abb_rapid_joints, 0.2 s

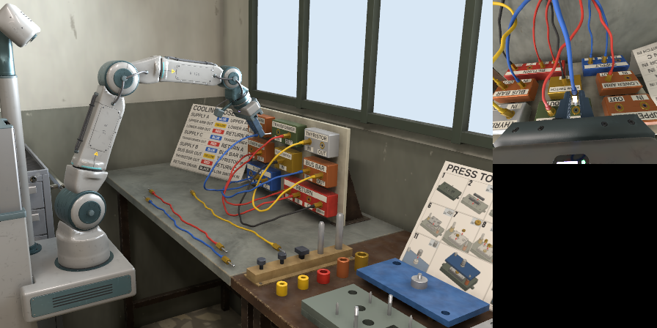R joints -12 16 -13 83 4 50 -2, 667 14 263, 53 0 -85, 0 100 0, 15. Torso joints 379. Base. Camera -266 -1459 611, 50 83 -25, 86 -51 0
MoveAbsJ [-11.5,15.6,-12.6,83.0,4.1,49.9,-1.7], vmax, fine, tool0;
g_MoveTo 14.8;
Set_torso [379.5];
Set_base [0.0,0.0,0.0];

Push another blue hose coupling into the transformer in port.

MoveAbsJ [-10.9,17.5,-12.5,80.2,4.7,50.9,-2.1], vmax, fine, tool0;
g_MoveTo 0.0;
Set_base [0.1,0.0,0.0];
